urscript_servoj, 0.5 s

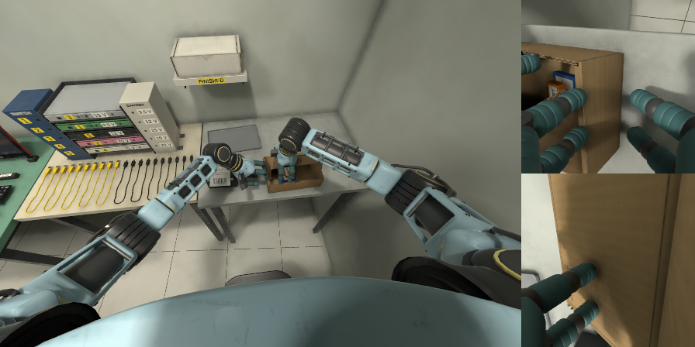R joints 45 32 -61 94 41 -82 -130, 522 -138 906, 28 1 -96, -96 -3 -28, 72, tips 19 -17 130, 19 71 128, -19 70 130, -19 -16 130. L joints 35 9 -48 68 61 -64 -57, 495 -53 861, 4 -61 -79, -3 79 -61, 34, tips 18 25 131, 19 -25 131, -19 -25 131, -19 25 131. Torso joints 793. Base. Head -7 57. Camera 116 -8 1480, 54 -6 -84, -12 -99 0
servoj([0.7863, 0.5659, -1.0697, 1.6418, 0.7190, -1.4360, -2.2682]) # right
rq_move(92) # right
set_thumb([0.019, -0.017, 0.130]) # right
set_index([0.019, 0.071, 0.128]) # right
set_middle([-0.019, 0.070, 0.130]) # right
set_ring([-0.019, -0.016, 0.130]) # right
servoj([0.6133, 0.1595, -0.8386, 1.1891, 1.0701, -1.1236, -0.9868]) # left
rq_move(177) # left
set_thumb([0.018, 0.025, 0.131]) # left
set_index([0.019, -0.025, 0.131]) # left
set_middle([-0.019, -0.025, 0.131]) # left
set_ring([-0.019, 0.025, 0.131]) # left
set_torso([0.793])
set_base([0.000, 0.000, 0.0000])
set_head([-0.1174, 1.0013])

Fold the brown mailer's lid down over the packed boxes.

servoj([0.8153, 0.4966, -1.0606, 1.4899, 0.8770, -1.5524, -2.3498]) # right
rq_move(103) # right
set_thumb([0.019, -0.020, 0.133]) # right
set_ring([-0.019, -0.022, 0.133]) # right
servoj([0.6199, 0.1474, -0.8520, 1.1606, 1.0536, -1.1245, -0.9850]) # left
rq_move(211) # left
set_thumb([0.018, 0.026, 0.131]) # left
set_index([0.019, -0.010, 0.128]) # left
set_middle([-0.019, -0.016, 0.129]) # left
set_torso([0.792])
